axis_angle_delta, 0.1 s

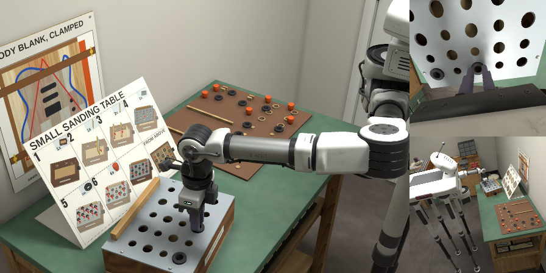R 491 472 966, 0 0 -100, 27 -96 0, 19. Base. Camera 19 1117 1758, 47 -68 -57, -82 -57 0

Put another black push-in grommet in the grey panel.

position: 0.3 -1.0 1.0; rotation: 0.00 -0.03 -1.00 0.8; gripper: 4.3
base: 0.0 0.0 0.0
